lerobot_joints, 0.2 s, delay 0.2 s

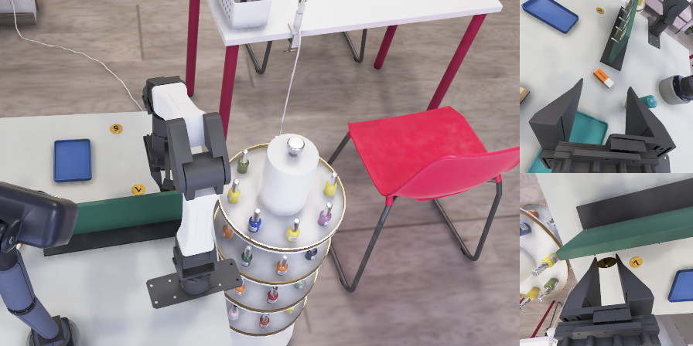R joints -2 2 116 68 89 4, 266 -300 871, -10 2 -100, 10 99 1, 31. L joints 9 -5 141 37 34 112, 276 101 901, -5 -83 -56, -98 -6 18, 75. Camera -519 -63 2046, 52 -30 -80, -35 -93 13
{"right_j1.pos": -1.5, "right_j2.pos": 1.6, "right_j3.pos": 115.6, "right_j4.pos": 68.3, "right_j5.pos": 89.1, "right_j6.pos": 4.2, "right_grip.pos": 41, "left_j1.pos": 8.9, "left_j2.pos": -5.2, "left_j3.pos": 141.0, "left_j4.pos": 36.7, "left_j5.pos": 34.4, "left_j6.pos": 111.8, "left_grip.pos": 100}

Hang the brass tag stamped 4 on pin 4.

{"right_j1.pos": -4.5, "right_j2.pos": 0.3, "right_j3.pos": 117.4, "right_j4.pos": 68.0, "right_j5.pos": 89.4, "right_j6.pos": 1.3, "right_grip.pos": 37, "left_j1.pos": 8.9, "left_j2.pos": -5.2, "left_j3.pos": 141.0, "left_j4.pos": 36.7, "left_j5.pos": 34.4, "left_j6.pos": 111.8, "left_grip.pos": 100}
